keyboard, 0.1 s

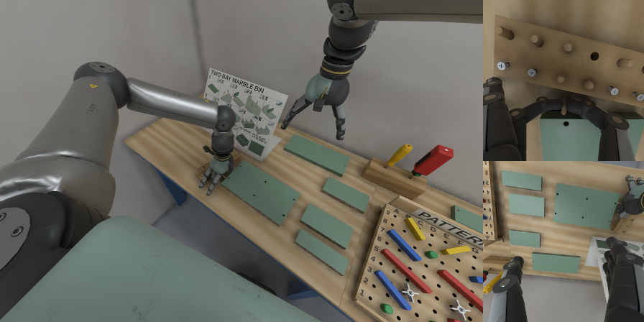R 198 321 387, 0 100 0, -90 0 43, 126, tips 0 -75 145, 23 74 147, 0 74 147, -23 74 147. L -84 627 435, -10 99 8, 67 1 74, 2, tips 0 12 128, 23 -95 136, 0 -8 130, -23 -96 134. Base. Camera 637, 0 77 64, 100 0 0

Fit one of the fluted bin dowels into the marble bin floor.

L> r4 x2 thumb 0 -1 -1 index 0 1 1 ring 0 2 1
